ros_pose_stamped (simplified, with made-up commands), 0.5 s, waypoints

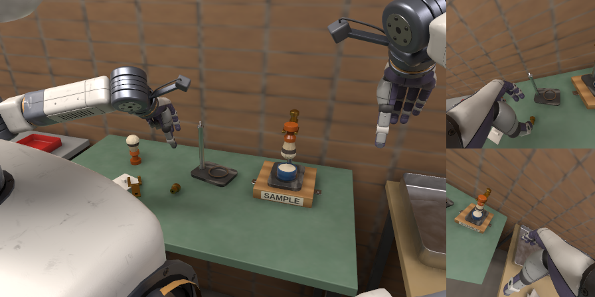R 582 -243 345, 0 0 -100, 100 0 0, 96, tips 15 -12 123, 21 106 124, 4 106 125, -13 107 122, -28 104 102. L 579 227 226, 29 -12 -95, -81 -55 -17, 54, tips 15 -12 124, 24 -79 125, 6 -82 125, -10 -40 66, -21 -39 60. Base. Camera -16 -255 584, 77 44 -47, 49 -87 -1
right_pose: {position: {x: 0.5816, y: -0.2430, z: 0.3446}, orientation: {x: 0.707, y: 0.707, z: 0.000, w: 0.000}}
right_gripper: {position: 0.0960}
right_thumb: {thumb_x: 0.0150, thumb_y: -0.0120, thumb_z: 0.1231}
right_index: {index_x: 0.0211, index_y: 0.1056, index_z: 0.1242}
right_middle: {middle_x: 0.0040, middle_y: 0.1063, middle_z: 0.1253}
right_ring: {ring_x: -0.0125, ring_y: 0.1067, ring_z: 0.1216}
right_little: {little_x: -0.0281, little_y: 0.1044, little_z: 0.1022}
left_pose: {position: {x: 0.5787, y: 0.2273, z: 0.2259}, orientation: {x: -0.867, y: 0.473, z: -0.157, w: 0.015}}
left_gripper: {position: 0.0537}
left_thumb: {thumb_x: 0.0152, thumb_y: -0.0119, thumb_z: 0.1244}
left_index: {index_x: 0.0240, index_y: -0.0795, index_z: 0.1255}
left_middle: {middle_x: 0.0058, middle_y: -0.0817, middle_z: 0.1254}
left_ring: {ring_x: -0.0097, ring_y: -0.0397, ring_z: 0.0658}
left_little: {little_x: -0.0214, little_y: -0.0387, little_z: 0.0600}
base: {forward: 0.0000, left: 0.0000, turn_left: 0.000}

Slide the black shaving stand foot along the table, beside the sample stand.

right_pose: {position: {x: 0.5817, y: -0.2432, z: 0.3444}, orientation: {x: 0.707, y: 0.707, z: 0.000, w: 0.000}}
right_thumb: {thumb_x: 0.0149, thumb_y: -0.0120, thumb_z: 0.1231}
left_pose: {position: {x: 0.6700, y: 0.2485, z: 0.1334}, orientation: {x: -0.937, y: 0.146, z: -0.316, w: 0.035}}
left_gripper: {position: 0.0373}
left_thumb: {thumb_x: 0.0153, thumb_y: -0.0170, thumb_z: 0.1243}
left_index: {index_x: 0.0238, index_y: -0.0763, index_z: 0.1253}
left_middle: {middle_x: 0.0058, middle_y: -0.0784, middle_z: 0.1252}
left_ring: {ring_x: -0.0097, ring_y: -0.0407, ring_z: 0.0657}
left_little: {little_x: -0.0205, little_y: -0.0387, little_z: 0.0592}
base: {forward: 0.0000, left: 0.0001, turn_left: 0.000}
